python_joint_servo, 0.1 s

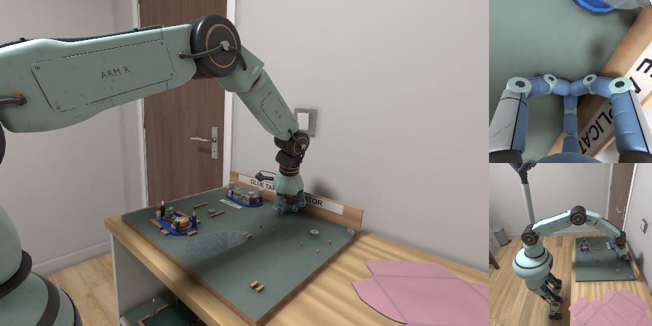R joints 2 57 66 17 37 -13, 692 15 22, 26 17 -95, 97 -6 25, 0, tips 0 -7 131, 6 4 131, -7 4 131. Torso joints 303. Base. Camera 15 -418 357, 72 66 -23, 68 -73 4
arm.servo_j([0.041, 0.995, 1.155, 0.303, 0.653, -0.225])
arm.gripper.move(0.000)
arm.move_thumb(0.000, -0.007, 0.131)
arm.move_index(0.006, 0.004, 0.131)
arm.move_middle(-0.007, 0.004, 0.131)
torso.move(0.303)
base.move(0.000, 0.000, 0.000)

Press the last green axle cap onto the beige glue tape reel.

arm.servo_j([0.041, 0.976, 1.195, 0.312, 0.633, -0.235])
arm.move_thumb(0.000, -0.004, 0.132)
arm.move_index(0.004, 0.002, 0.133)
arm.move_middle(-0.004, 0.002, 0.132)
